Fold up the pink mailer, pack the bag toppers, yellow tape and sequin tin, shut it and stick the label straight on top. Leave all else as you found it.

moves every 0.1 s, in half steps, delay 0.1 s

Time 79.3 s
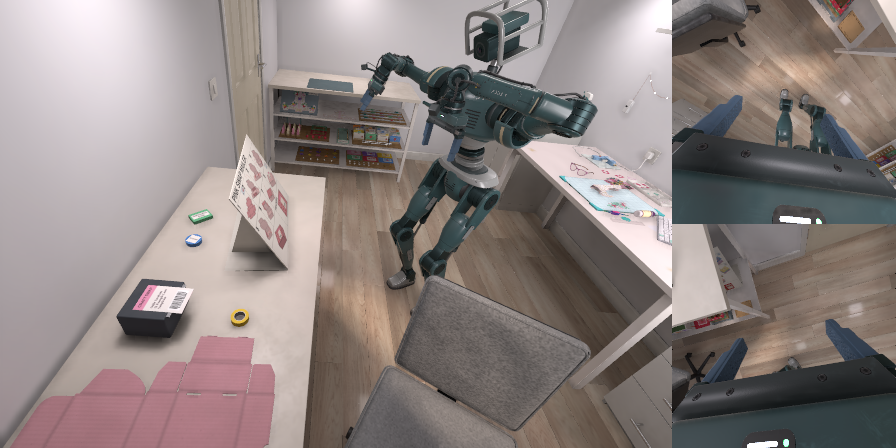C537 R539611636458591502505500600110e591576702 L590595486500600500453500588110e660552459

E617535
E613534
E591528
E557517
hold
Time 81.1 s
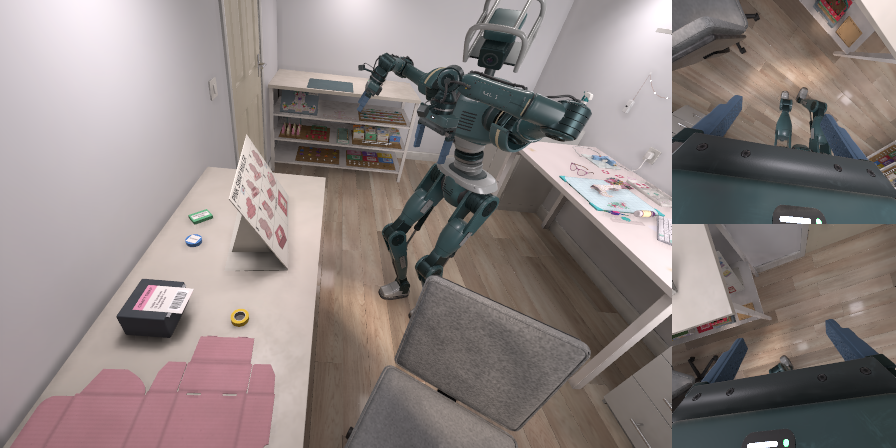C537 R535611630458591503509500600110e589576694 L580595479500600500456500590110e648552448

B548528474
B552531471
B556533470
B558534469
B560535468
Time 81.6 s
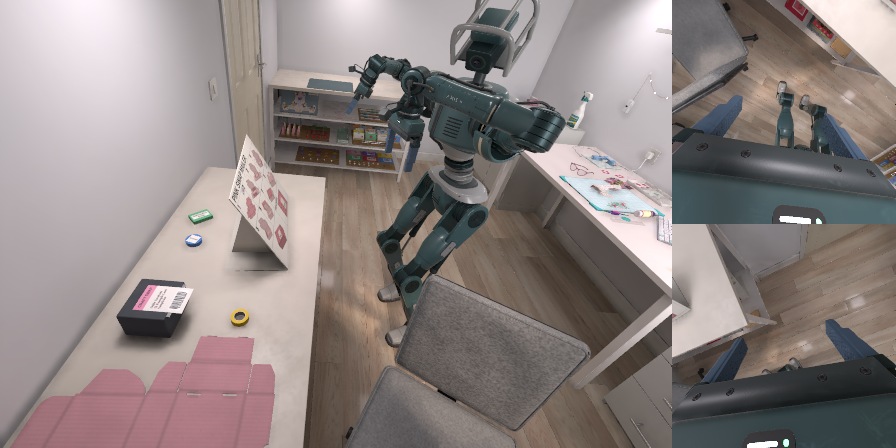C537 R523611616458591508519500598110e584576674 L552595461500600500466500594110e617552424

B560535467
B560535468
B558534469
B556533470
B553531471
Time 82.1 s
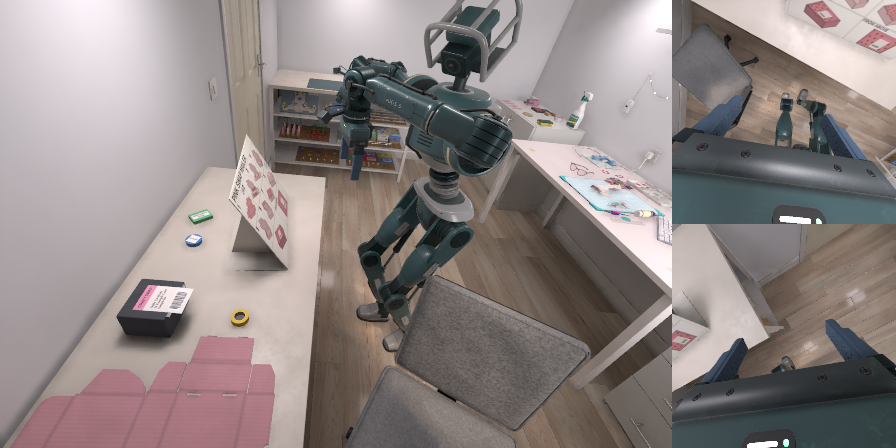C537 R506611601460591513530500595110e574576652 L516595443500600500477500597110e576552399

B549529473
B544526476
B538523479
B532520483
B526516486
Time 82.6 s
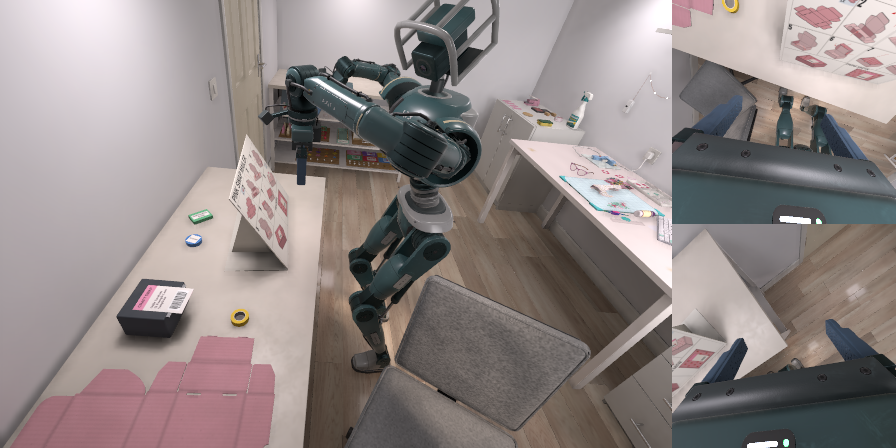C537 R492611591461591517540500592110e564576635 L486596433500600500487500599110e542552383

B519512490
B512507493
hold
hold
hold
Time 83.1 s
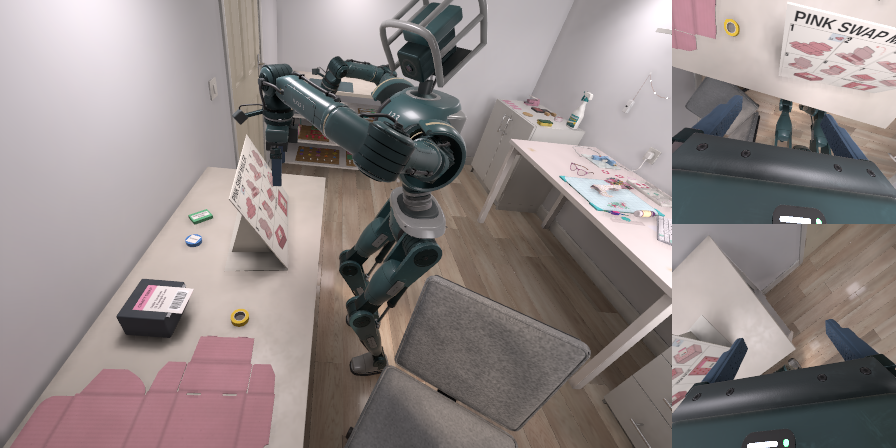C537 R486611587462591518543500590110e560576629 L475596430500600501491499600110e529552378

hold
hold
hold
hold
E499501
E491508
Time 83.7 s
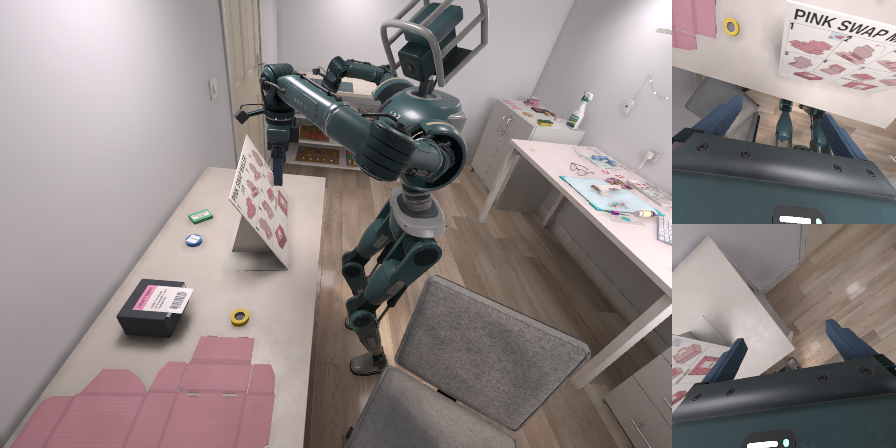C537 R487611588462591518543500590110e560576629 L476595430500600500491500600110e529552378

E481516
E478518
hold
hold
hold
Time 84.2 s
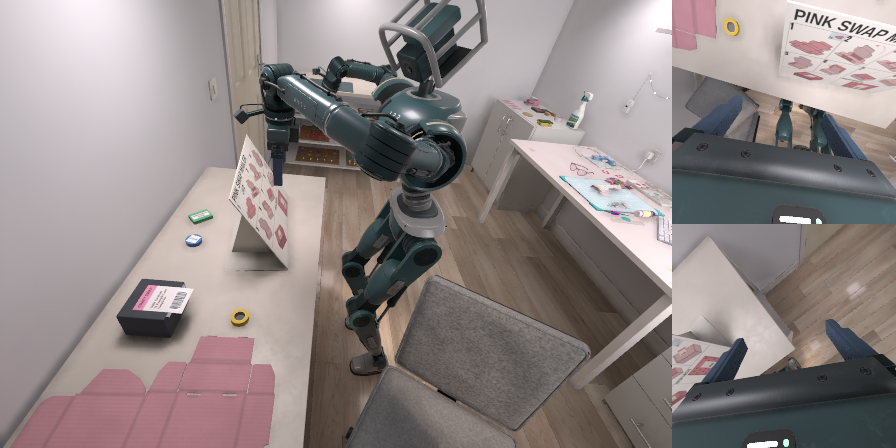C537 R487611587462591518543500590110e560576629 L476595430500600500491500600110e529552378

hold
hold
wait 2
R477520472487518483460 L493534477499498506460
R454540441474538463460 L487566452497496512460
R441550421469548452460 L481584439499496513460
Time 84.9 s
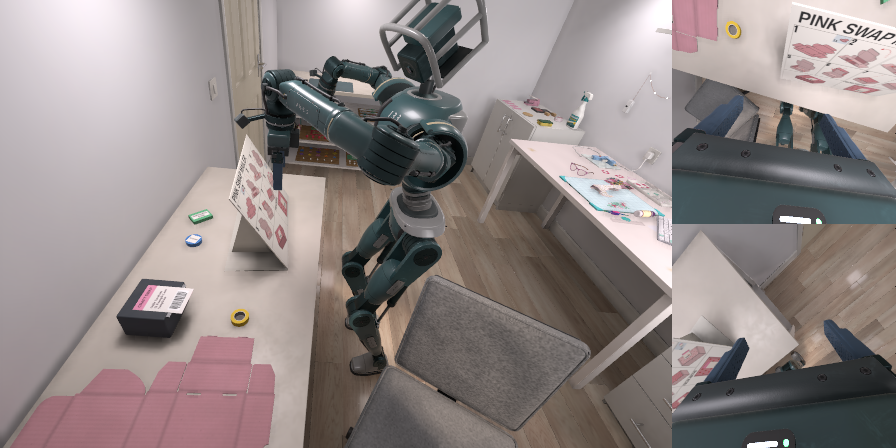C537 R484614584472595515551502586101e554578629 L475600427496600499489500599103e530554377

R439548417468550449460 L484588436498496515463
R440546415468550449462e376546435 L486588435497496517500
R439546413467550451500e399528435 L485588437497496517500
R436546410467552451500e417520437 L482588437499494516500
R433542411467552451500e424530429 L484588436499494516500
